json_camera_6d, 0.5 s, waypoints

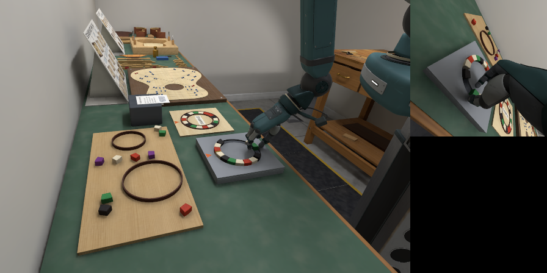R 154 25 738, -18 69 70, -93 12 -35, 12, tips 15 28 124, 15 66 126, 7 43 71. Base. Camera 429, 6 -86 -51
{"arm": {"position": [0.154, 0.025, 0.738], "rotation": [0.327, 0.712, -0.622, -0.928, 0.116, -0.354], "gripper": 0.012, "thumb": [0.015, 0.028, 0.124], "index": [0.015, 0.066, 0.126], "middle": [0.007, 0.043, 0.071]}, "base": [0.000, 0.000, 0.000]}

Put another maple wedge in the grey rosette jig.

{"arm": {"position": [0.134, -0.001, 0.730], "rotation": [0.282, 0.705, -0.651, -0.946, 0.089, -0.313], "gripper": 0.017, "thumb": [0.015, 0.024, 0.124], "index": [0.015, 0.069, 0.126], "middle": [0.007, 0.043, 0.074]}, "base": [0.000, 0.000, 0.000]}
